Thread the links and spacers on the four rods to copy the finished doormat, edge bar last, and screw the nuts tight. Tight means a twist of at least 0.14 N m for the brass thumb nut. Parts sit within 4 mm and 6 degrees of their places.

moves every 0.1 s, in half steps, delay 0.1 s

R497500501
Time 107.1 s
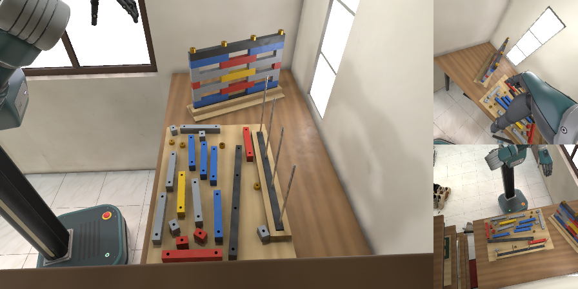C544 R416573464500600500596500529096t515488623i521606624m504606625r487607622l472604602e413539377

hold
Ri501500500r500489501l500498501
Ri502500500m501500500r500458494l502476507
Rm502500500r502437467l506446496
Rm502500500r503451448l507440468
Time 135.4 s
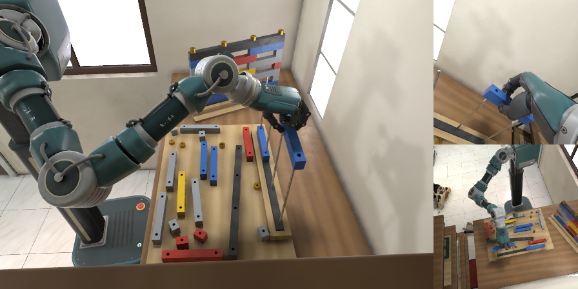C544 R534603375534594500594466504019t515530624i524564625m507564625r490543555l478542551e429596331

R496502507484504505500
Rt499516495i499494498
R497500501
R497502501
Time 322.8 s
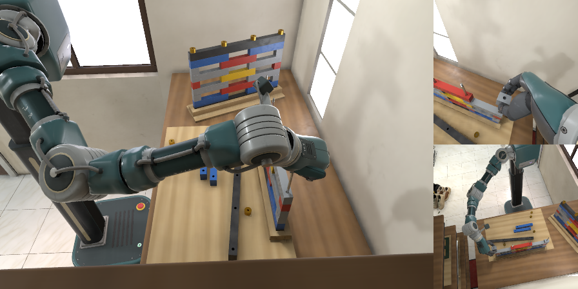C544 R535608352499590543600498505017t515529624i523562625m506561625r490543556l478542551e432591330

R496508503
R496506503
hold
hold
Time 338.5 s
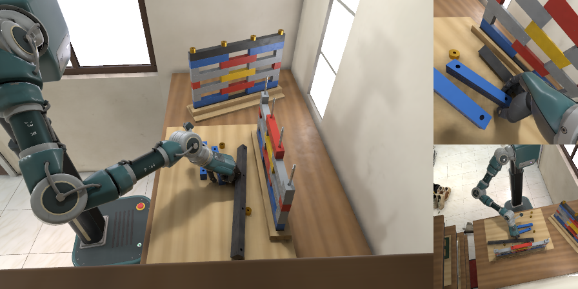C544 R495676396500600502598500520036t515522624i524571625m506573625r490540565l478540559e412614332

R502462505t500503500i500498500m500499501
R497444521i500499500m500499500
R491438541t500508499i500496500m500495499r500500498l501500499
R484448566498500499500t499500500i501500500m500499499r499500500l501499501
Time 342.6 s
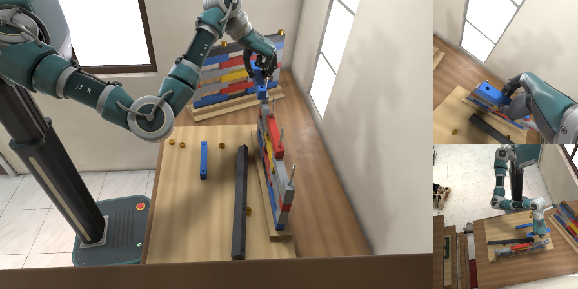C544 R525599432499600501600501504017t515530624i524561625m506562625r490542556l478542551e458593375

R532512504
R512512502
hold
hold
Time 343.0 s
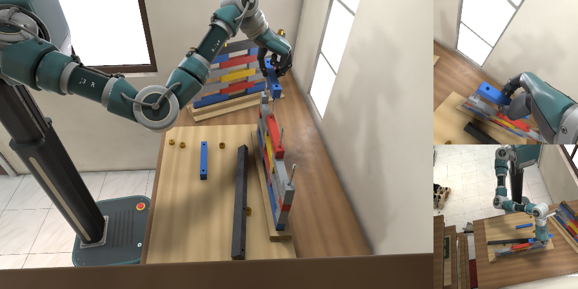C544 R532601433500600501600500504017t515530624i524561625m506562625r490542556l478542551e458592376

hold
hold
hold
R496500503
hold
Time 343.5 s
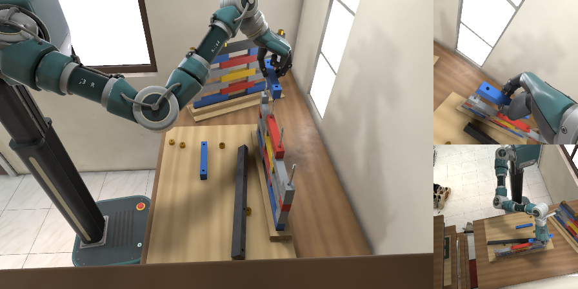C544 R532601433500600501600500504017t515530624i524561625m506562625r490542556l478542551e458592376

hold
hold
R499504502494504499500
R501510503489506499500
R501510503
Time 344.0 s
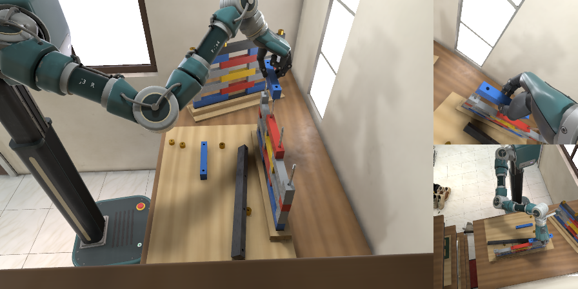C544 R532602433500600498600500502017t515530624i524561625m506562625r490542556l478542551e458592377

R499506502497502501500
R496506500
R496510500t503516495i498491498r500501499
R497512501e498502495
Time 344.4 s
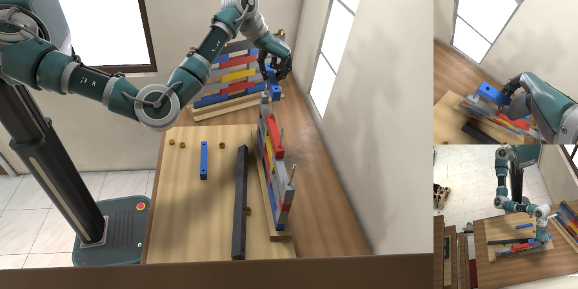C544 R532604433500600496600500501017t515530624i524562625m506562625r490542556l478542551e458593377

R498516504e498502495
R496516503
R496516503
R497508501
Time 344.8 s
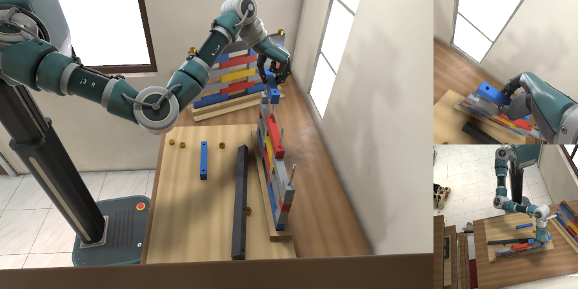C544 R532608433500600496600500501017t515530624i524562626m506562625r490543556l478542551e457594376

hold
hold
R496496498508498498500
R497492496514498496500
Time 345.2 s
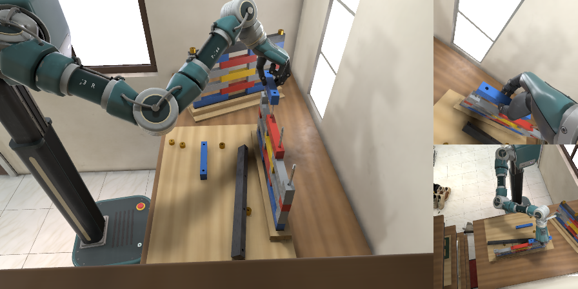C544 R532608433500600496600500501017t516530624i524562626m506562625r490543556l478542551e457594376

R497494496511498497500
hold
R496502503
hold
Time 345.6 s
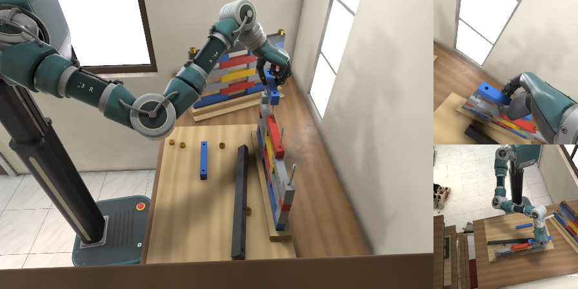C544 R532608432502600503600498503017t516530624i524562626m506562625r490543556l478542551e456596374

hold
R497500501
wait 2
R497498501504498500500
R496496500509498500500
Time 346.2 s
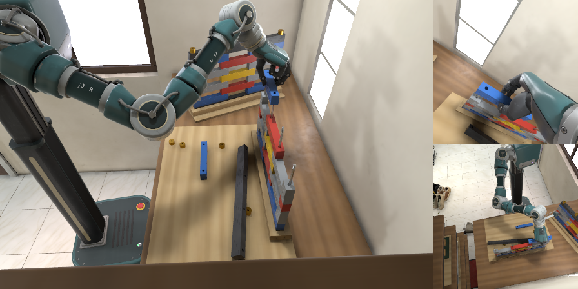C544 R532608433502600503600498503017t516530624i524562626m506562625r490543556l478542551e456596374

R496494498509498500500
R498496499t500516495
hold
R499500502
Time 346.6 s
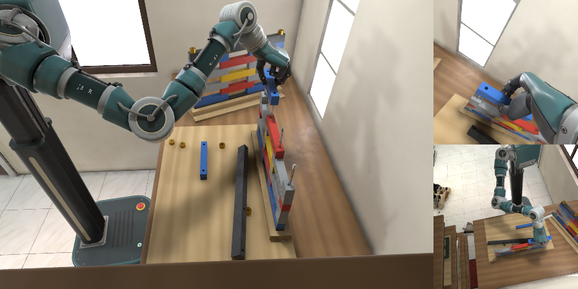C544 R532607432501600507600498504017t516530624i524562626m506562625r490543556l478542551e455597373

R498500504
hold
R496498503
R495498502
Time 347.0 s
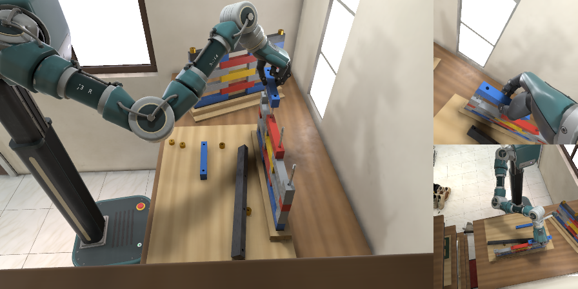C544 R532608432501600507600499504017t515530624i524562626m506562625r490543556l478542551e455597373

R495500502
R497502501
hold
hold
